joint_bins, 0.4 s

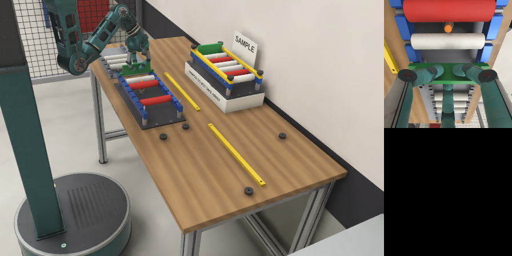R joints -24 -4 133 -25 -99 -134, 360 92 99, 1 14 -99, -86 50 6, 15, tips 0 -18 152, 16 9 152, -10 6 154. Torso joints 710. Base. Camera -74 -1238 756, 40 72 -57, 90 -44 7

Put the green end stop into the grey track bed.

129 123 122 130 139 132 0 128 128 128 128 128 128 128 128 128 128 128 128 128
